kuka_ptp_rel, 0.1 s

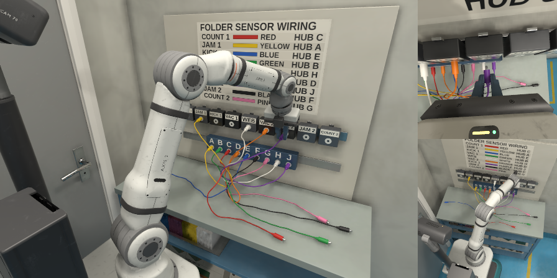R joints 16 17 91 10 53 -26, 635 -136 264, 35 4 -94, 10 -100 -1, 13. Torso joints 464. Base. Camera -228 -434 671, 73 53 -43, 58 -82 -3

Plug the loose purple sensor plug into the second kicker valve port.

PTP_REL {A1 -0.29, A2 0.41, A3 -0.60, A4 -0.51, A5 0.02, A6 0.76}
GRIP(0.1)
